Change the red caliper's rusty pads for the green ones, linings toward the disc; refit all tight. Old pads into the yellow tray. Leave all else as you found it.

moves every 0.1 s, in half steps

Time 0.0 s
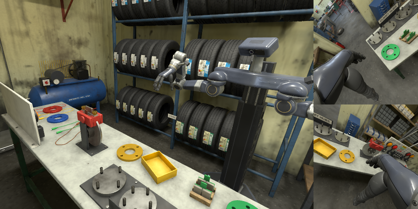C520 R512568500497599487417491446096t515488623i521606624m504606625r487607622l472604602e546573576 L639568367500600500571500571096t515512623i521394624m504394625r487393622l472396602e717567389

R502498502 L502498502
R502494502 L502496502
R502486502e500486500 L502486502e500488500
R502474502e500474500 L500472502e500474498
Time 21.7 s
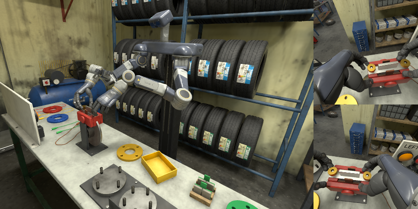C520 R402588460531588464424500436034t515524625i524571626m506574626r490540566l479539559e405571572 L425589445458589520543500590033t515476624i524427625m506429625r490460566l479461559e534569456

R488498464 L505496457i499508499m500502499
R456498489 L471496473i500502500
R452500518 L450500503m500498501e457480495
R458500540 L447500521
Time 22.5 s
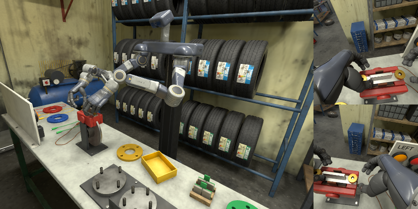C520 R390588465531588464424500435031t514524624i524570626m507570625r490540566l479539559e404570575 L413588444458589520543500590034t514478625i524430625m506430625r490460566l479461559e523565456

hold
Rt501499500
Lt501497499
R502500502
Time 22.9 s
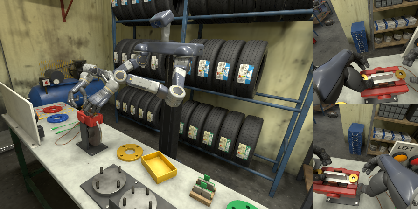C520 R390588465531588464424500435032t515523624i524570626m507570625r490540566l479539559e404570575 L414588444458588520543500590033t516477625i524430625m506430625r490460566l479461559e523565456

L502500500t500497499
hold
Lt500498500
hold
hold
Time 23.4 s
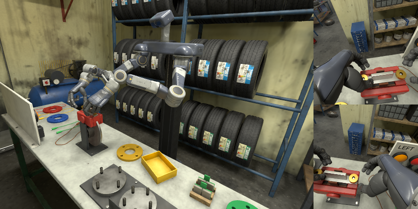C520 R390588465531588464424500435032t515523624i524570626m507570625r490540566l479539559e404570575 L414588444458588520543500590032t516476624i524430625m506430625r490460566l479461559e524565456

R522498521e499506516 L509500527t499498500
R540498534 L518500548
R544498509 L535496528t499500500
R542496474 L550496493t500502500e544508496
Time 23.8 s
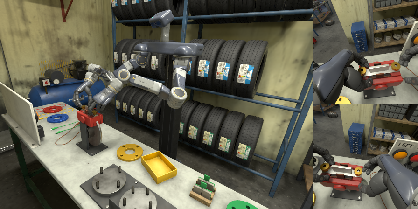C520 R396588468530588464423500436033t515523624i523572626m507570625r490540566l479539559e404572578 L419588450458588520543501590035t515475624i524429625m507421628r490460566l479461559e527567456

R547498453 L559500476m499507498e552506495
R550498447 L558500472m499511497e546506498
R519498456i501494499 L532498462i498508499m500507498e520496497
R479498471i500499499 L493496459i499505500m500501500e486484492
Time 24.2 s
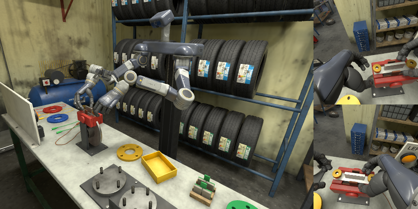C520 R402588458531588465424500435032t515523624i524570625m507571625r490540566l479539559e405569569 L427588441458588520543500590031t515477624i524429625m506432625r490460566l479461559e536568456

R453498500 L460498480i500501500
R453500524i500501500 L445500509m500498501
R460502541 L447500523
R468498550 L461498531
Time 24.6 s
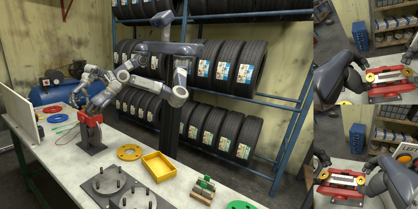C520 R393588463531588464424500435036t517520625i524571625m507570625r490540566l479539559e404569572 L417588443458589520543499590038t509483624i524430625m506430626r490460566l479461559e527565455

R494498550t495507499e495512539 L480500546t507494500
R527500540t499503500e500516533 L505500550t505493500
R544500507t500501500e505510503 L533498525t501498500
R546496472e507496472 L553496491
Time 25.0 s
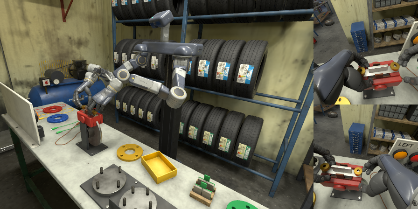C520 R396588468530588464423500436032t515524624i523572625m507570625r490540566l479539559e404572578 L418588450458588520543500590035t516476624i524430625m507422628r490460566l479461559e526567456

R547496455e507488458 L563500475t499501500
R550498449e508486454 L560500471m499510497
R517498457i500494499 L532500462i498508499m500506498
R476498470i500498500 L491498459m500501499e488484492
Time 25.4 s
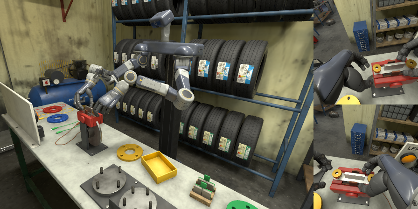C520 R401588458531588465424500435032t515524624i524570625m507571625r490540566l479539559e405569569 L427588442458588520543500590031t515476624i524430625m506431625r490460566l479461559e535569456

R453500498 L460498480i500501500m500499500e464478492
R454500526 L446500507e455484498
R461500543 L449500525e454490502
R468498550 L461496533
